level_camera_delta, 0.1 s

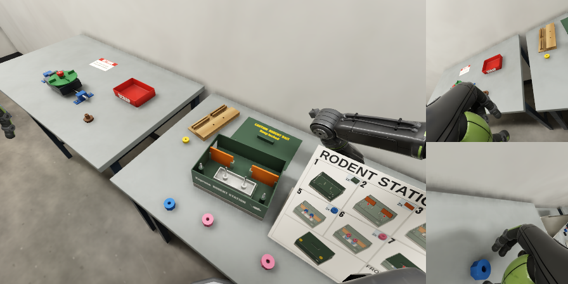R 408 577 376, 1 98 -20, 100 0 4, 48, tips 15 16 124, 23 78 125, 6 78 125, -10 40 67, -21 39 60. L -405 295 260, -1 100 0, -15 0 -99, 11, tips 15 -29 124, 15 -65 126, 6 -44 74, -10 -40 66, -21 -39 59. Base. Camera 629, 0 76 65, 100 0 0

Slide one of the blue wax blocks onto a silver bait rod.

R498522499500500500499t500500500i500500500m500500500r500500500l500500500 L500500500500500500499t500500500i500500500m500500500r500500500l501500499 B500500500
